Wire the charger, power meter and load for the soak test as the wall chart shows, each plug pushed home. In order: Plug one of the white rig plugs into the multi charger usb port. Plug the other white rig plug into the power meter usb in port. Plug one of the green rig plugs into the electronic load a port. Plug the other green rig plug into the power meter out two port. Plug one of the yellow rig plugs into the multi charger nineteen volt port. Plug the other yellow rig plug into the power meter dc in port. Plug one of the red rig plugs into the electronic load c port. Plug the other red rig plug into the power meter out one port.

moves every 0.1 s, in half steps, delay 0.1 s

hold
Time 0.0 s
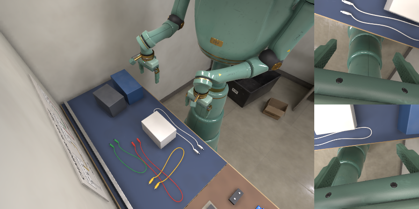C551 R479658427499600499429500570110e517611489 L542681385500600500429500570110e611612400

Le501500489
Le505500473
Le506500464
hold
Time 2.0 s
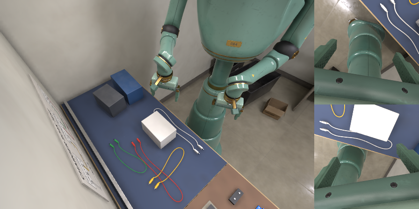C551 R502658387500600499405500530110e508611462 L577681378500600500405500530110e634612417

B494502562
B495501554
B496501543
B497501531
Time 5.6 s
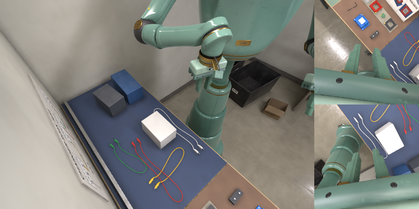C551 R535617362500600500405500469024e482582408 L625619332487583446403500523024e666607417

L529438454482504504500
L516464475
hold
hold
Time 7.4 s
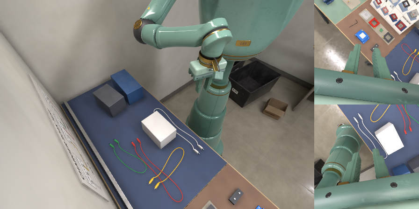C551 R535618362500600500405500468024e482582408 L630610325484577438403500525024e672603411

R500528500e485502490 L499526502e503528499
R499534502e487512491 L500534500e504536500
R499540502e489518492 L500542500e504540502
R500546500e489524494 L502548501e504542505
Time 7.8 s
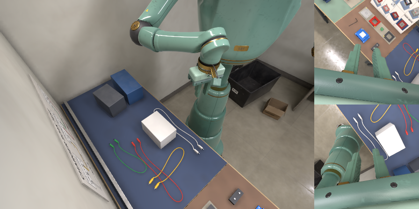C551 R535625362500600500405500468024e478583405 L630616325484577438403500525024e672609411

R500550500e493528496 L502550501e506542506
R500548500e493530496 L500548500e504542505
R500542500e495530497 L500542500e502542501
R499540502e496530495 L499540502e502542501
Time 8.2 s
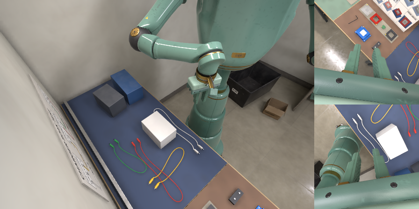C551 R535635362500600500405500468024e477588404 L630627325484577438403500525024e673618412

R499540502e496530495 L499538502e502540501
R500538500e496530495 L500538500e503540499
R500538500e496532495 L500540500e503542499
R502542501e496534495 L500542500e502542501
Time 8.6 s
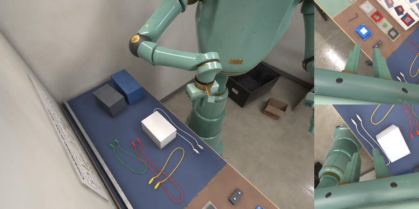C551 R535644362500600500405500468024e476595404 L630635325484577438403500525024e674626412

R502542501e497534496 L500542500e502542501
R500538500e497532496 L499538502e502540501
R499538502e496532498 L499538502e502540501
R499540502e497532496 L500538500e502540501
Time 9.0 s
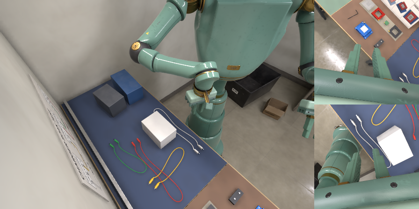C551 R535653362500600500405500468024e475602403 L630644325484577438403500525024e674635411

R499540502e497534496 L502540501e502540501
R500538500e497532496 L502540501e503540499
R500538500e497534496 L500540500e503540499
R500540500e497534496 L500538500e503540499
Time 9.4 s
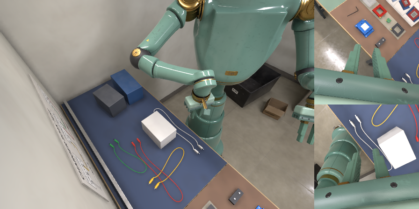C551 R535660362500600500405500468024e474609402 L630652325484577438403500525024e674643411

R502540501e497534496 L499538502e503540499
R502538501e498534495 L499540502e502542501
R500538500e497534496 L500540500e501542498
R499538502e496534495 L500538500e501542498
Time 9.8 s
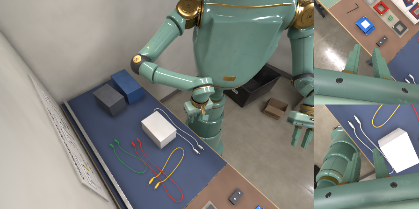C551 R535670362500600500405500468024e474616401 L630662325484577438403500525024e675652411

R499542502e497536496 L500540500e503542499
R500540500e498536495 L502540501e503542499
R500540500e498536495 L502542501e503542499
R502540501e497536494 L500542500e503542499
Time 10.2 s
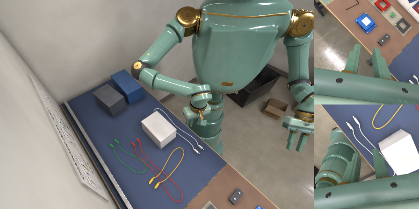C551 R535679362500600500405500468024e473624400 L630670325484577438403500525024e675661411

R499542502e497536494 L499542502e503542499
R499542502e497536494 L500542500e503544499
R500544500e497538494 L500544500e503544499
R500542500e497536494 L500540500e503542499
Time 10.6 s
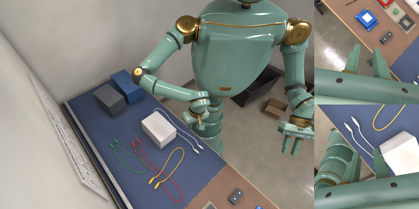C551 R535688362500600500405500468024e473631399 L630680325484577438403500525024e675670411

R500540500e497534494 L499540502e503542499
R500538500e497534494 L499538502e503542499
R502540501e498534492 L500540500e504542497
R500540500e496534491 L500538500e504542497
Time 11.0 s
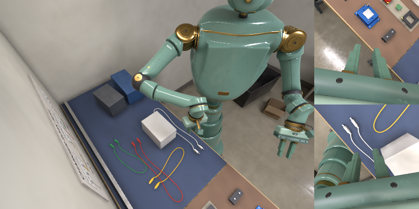C551 R535695362500600500405500468024e472639398 L630687325484577438403500525024e676679410

R500534500e496532491 L500536500e503542495
R499528502e494528490 L500528500e502542492
R499520502e496518491 L502520501e504532493
R499514502e497508494 L500512500e504518497
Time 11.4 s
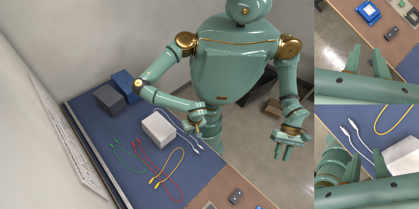C551 R535704362500600500405500468024e471645396 L630695325484577438403500525024e676687409

Re500498496 Le504504500
L499502502
hold
hold
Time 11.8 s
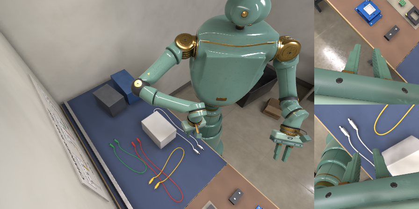C551 R535705362500600500405500468024e470646395 L630696325484577438403500525024e677690408

hold
R514520492500492500500
R529544480500482500500
R544568469500470500500
R552584462500462500500
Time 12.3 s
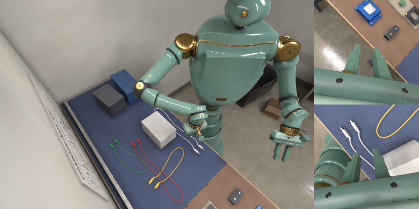C551 R538709360500600500407500462024e474649393 L630696325484577438403500525024e677690408

R556592460500460500500
R552592462498464499500
R537582474498476499500
R517564489496486498500
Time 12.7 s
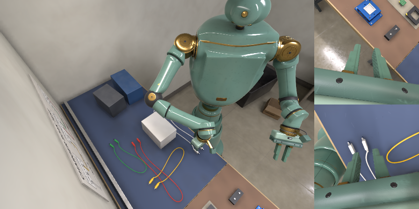C551 R549728352500600501421501439024e488661389 L630696325484577438403500525024e676690408

R506536497
hold
R500500500
hold
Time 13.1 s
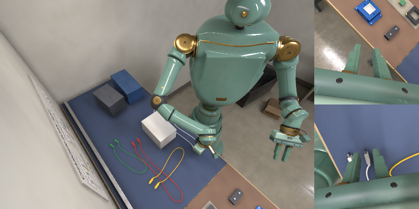C551 R551736350500600500425500434024e492665389 L630696325484577438403500525024e676690408

R502504501
R504520502
R507538504
R504544505
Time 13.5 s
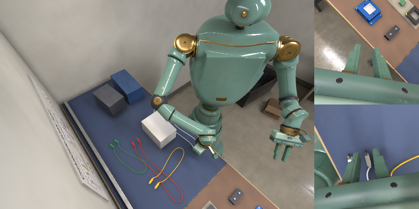C551 R552739350500600500425500434024e493666390 L630696325484577438403500525024e677690408

R501538503
R499522502
R500506500499498502500
hold
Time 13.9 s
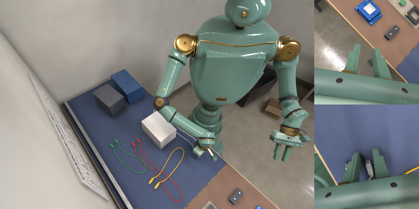C551 R552746350500600500425500434024e495670391 L630696325484577438403500525024e677690408

R500500500500500500500
R499500502500500500476
hold
R500498500500500500500
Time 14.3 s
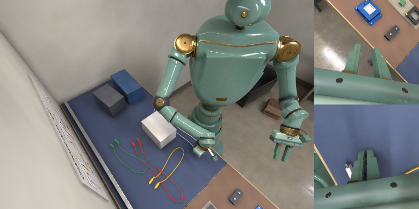C551 R552746351500600500425500434004e496670391 L630696325484577438403500525024e677690408

hold
R500500500
hold
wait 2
R500476500
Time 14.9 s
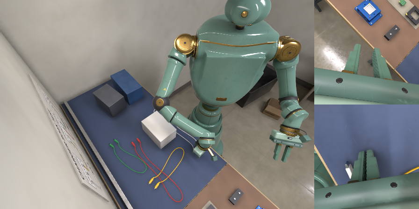C551 R552746350500600500425500434003e496670391 L630696325484577438403500525024e677690408

R503450499501504498500
R516428495507514490500
R531418489517524482500
R542412482522534473500
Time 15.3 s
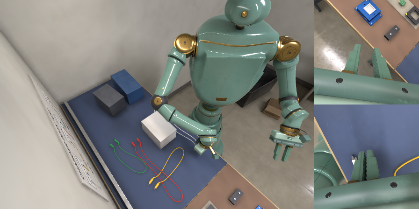C551 R554735350505600503421505439003e493666389 L630696325484577438403500525024e677690408

R550414479521540466500
R554412477520544463500
R552412476517542461500
R551412473513542459500
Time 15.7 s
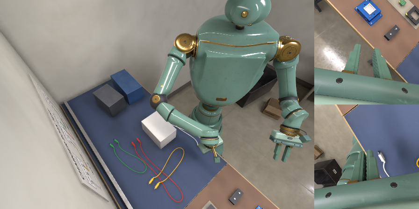C551 R565716345531594512412533466003e492661386 L630696325484577438403500525024e677690408

R551412473511542458500
R548416474508540461500
R547420473504538463500
R539432478501532469500
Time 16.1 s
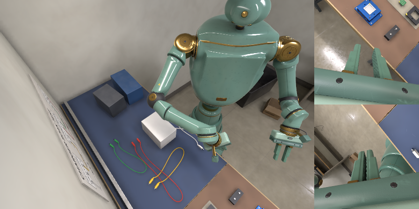C551 R575698340559581505419559495003e490659386 L630696325484577438403500525024e677690408

R528446481500524475500
R515470490500514484500
hold
hold
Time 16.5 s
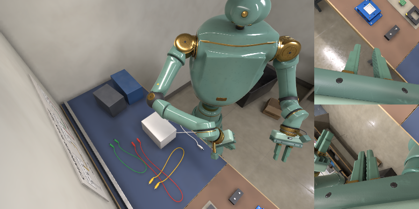C551 R580689337571571496430571507003e488660388 L630696325484577438403500525024e677690408

hold
hold
hold
R502500501
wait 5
B499499498
B496498490
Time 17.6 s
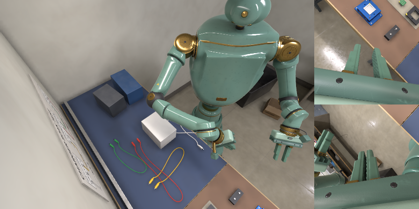C551 R580689337571571496430571506003e488660388 L630696325484577438403500525024e677690408

B492496479
B488494468
B485491457
R498498504 B481489447
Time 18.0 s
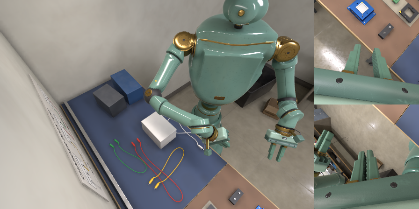C551 R573689340570571492430571510003e484660397 L621696325480577439405500531024e673690407

B477488438
B474487431
B472486425
B471486421
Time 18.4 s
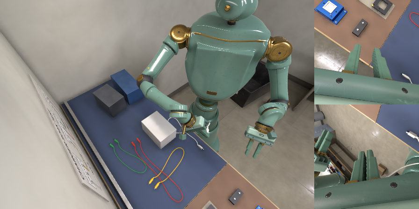C551 R550689354568571480433571522003e472660426 L595696331470577444412500547024e660690402

B471486420
L502498501499500502500 B471485420
B471485421
B471486424
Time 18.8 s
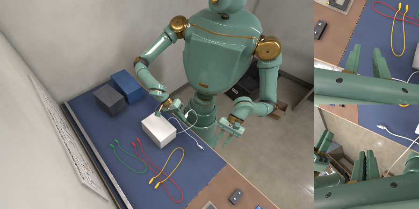C551 R527689376562571466439571536003e465660466 L566696343459577451423500564024e642690399

B473487429
B476487435
B479489443
B483491452
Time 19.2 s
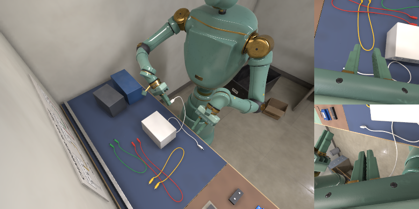C551 R506689406552571452449571549003e466660503 L537696365448577462441500580024e626690401

B487492462
B490494473
B494497485
hold
